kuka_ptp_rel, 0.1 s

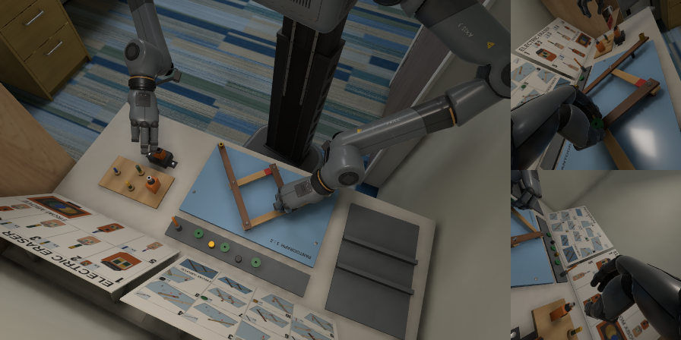R joints 17 62 -56 115 -10 -19 47, 533 -118 989, 46 11 -88, 58 72 39, 30, tips 17 23 123, 26 70 124, 6 70 124, -13 40 67. L joints 3 79 -53 120 34 -21 21, 411 258 879, 0 1 -100, -75 66 1, 15, tips 16 -31 123, 25 -63 124, 6 -62 123, -14 -42 57. Torso joints 800. Base. Camera 753 355 1696, -40 -25 -88, -57 82 3

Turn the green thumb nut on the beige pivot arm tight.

R: PTP_REL {A1 0.17, A2 -0.05, A3 -0.10, A4 -0.20, A5 0.15, A6 0.09, A7 -0.02}
R: GRIP(30.5)
L: PTP_REL {A1 4.48, A2 1.31, A3 -4.02, A4 -0.31, A5 5.36, A6 1.36, A7 -4.81}
L: GRIP(0.5)
